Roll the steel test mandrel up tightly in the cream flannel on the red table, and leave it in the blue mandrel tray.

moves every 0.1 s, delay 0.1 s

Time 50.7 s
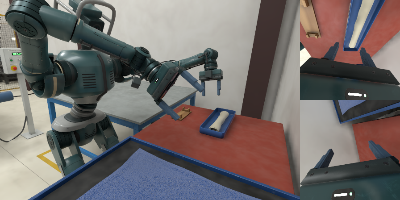C518 R528543367568556453454583532110e425485367 L580562469499593463581479446066e532536541

hold
hold
hold
hold
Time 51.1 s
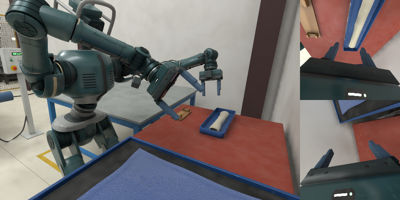C518 R528543367568556453454583532110e425485367 L580562469499593463581479446066e532536541

hold
hold
hold
hold
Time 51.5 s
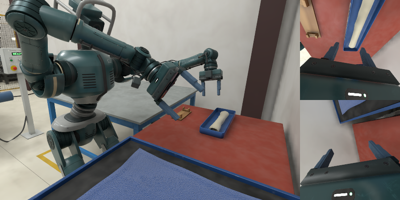C518 R528543367568556453454583532110e425485367 L580562469499593463581479446066e532536541

done
